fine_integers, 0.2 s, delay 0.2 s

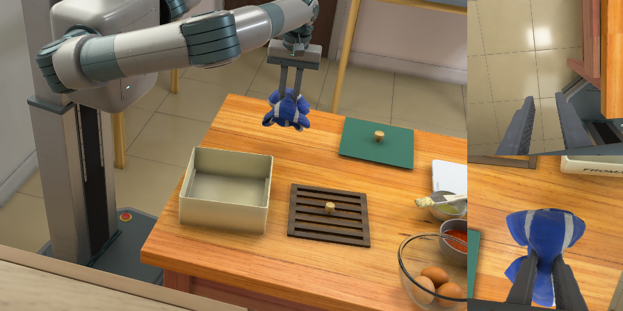R 541 60 151, 1 1 -100, -97 -23 -1, 22. L 386 449 162, 0 0 -100, 22 -98 0, 32. Base. Camera 886 -1200 917, -29 75 -59, 91 40 7
54095,6043,15053,-24564,19455,-13,2167,38586,44915,16200,31207,3413,-15,3187,0,0,0

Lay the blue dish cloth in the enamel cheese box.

52261,-5345,16011,-24929,19188,14,1220,38581,44914,16221,31214,3412,-6,3187,-8,0,-1
